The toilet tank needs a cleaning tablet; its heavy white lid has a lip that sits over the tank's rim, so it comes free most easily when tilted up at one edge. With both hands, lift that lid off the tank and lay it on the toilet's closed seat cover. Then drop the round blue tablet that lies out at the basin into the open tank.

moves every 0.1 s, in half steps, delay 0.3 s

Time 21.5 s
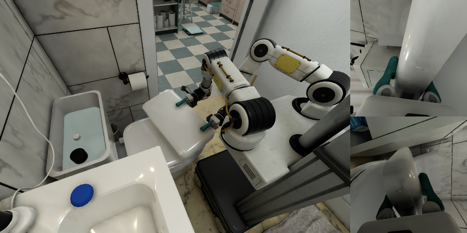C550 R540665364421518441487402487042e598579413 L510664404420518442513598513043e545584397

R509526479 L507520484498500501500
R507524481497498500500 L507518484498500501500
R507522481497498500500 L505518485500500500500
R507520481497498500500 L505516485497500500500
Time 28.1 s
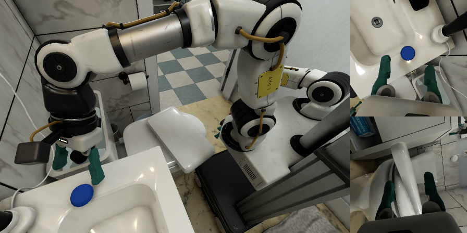C550 R567686379420499439501400501062e607608419 L458578281485588454405501531072e541526328

hold
L503498500
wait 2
L498526483
L494552466497500500500
L491560462
L495548470
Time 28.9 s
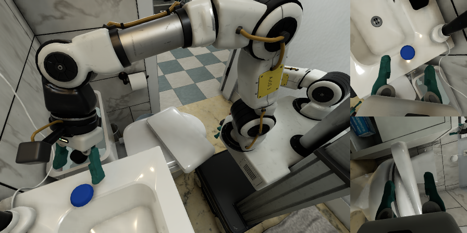C550 R567686380420499439501400501062e607608419 L458578282485588454405500531072e541526328

L496536477
L497530481
L498518489
L502506496
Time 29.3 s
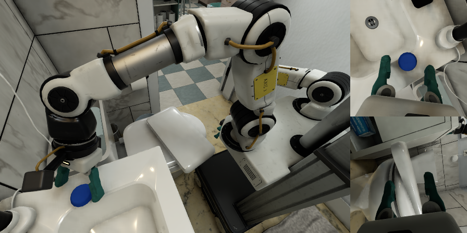C550 R566686380420499439501400501062e607608419 L456588276485587453405501531072e536528326

hold
L503502497500500500460
L503502497500500500460
L503502497499500498460
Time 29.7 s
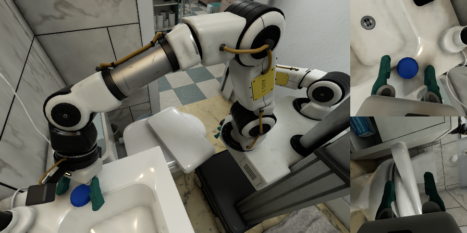C550 R567686380420499439501400501062e607608419 L455592273485587453405500532072e535528326

hold
L506504495499500496460
L506506495500500497490
L505506496500500497490
